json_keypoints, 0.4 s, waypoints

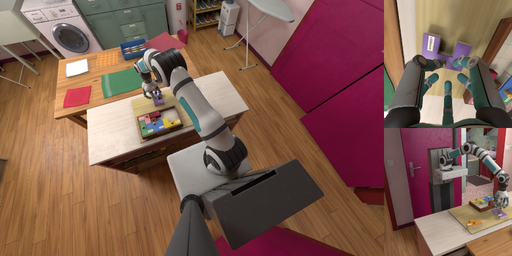R 704 174 95, -1 0 -100, -72 70 1, 43, tips 0 -30 146, 28 -10 147, 18 24 146, -17 24 146, -28 -9 146. Base. Camera 1 163 869, 39 -17 -90, -40 -92 0
{"arm": {"points": [705.4, 173.8, 214.9, 726.9, 151.8, 94.7, 681.4, 195.9, 95.2], "thumb": [0.0, -29.6, 146.3], "index": [28.5, -9.7, 146.7], "middle": [17.6, 23.8, 146.3], "ring": [-17.4, 24.2, 146.4], "little": [-28.1, -9.3, 146.3]}, "base": [0.0, 0.0, 0.000]}

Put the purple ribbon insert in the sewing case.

{"arm": {"points": [716.7, 171.0, 209.2, 739.3, 148.8, 89.2, 693.7, 193.3, 89.3], "thumb": [0.0, -30.2, 146.5], "index": [28.7, -9.5, 145.9], "middle": [17.0, 23.2, 146.2], "ring": [-18.2, 24.6, 146.3], "little": [-27.3, -9.1, 146.3]}, "base": [0.0, 0.2, 0.000]}
